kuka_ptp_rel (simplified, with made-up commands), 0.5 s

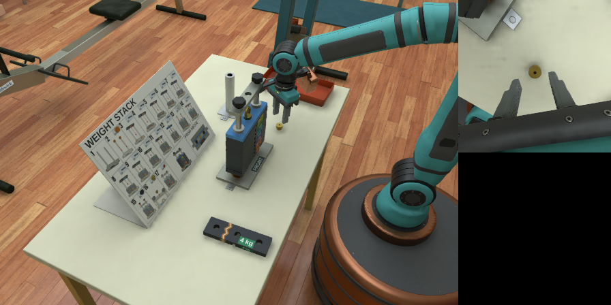R joints -46 -7 123 0 64 131, 399 347 62, 0 1 -100, 100 8 0, 44. Base. Camera -461 942 914, 64 -30 -71, -43 -90 0

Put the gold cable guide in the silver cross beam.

PTP_REL {A1 -0.09, A2 0.92, A3 1.66, A4 -0.48, A5 -2.61, A6 0.30}
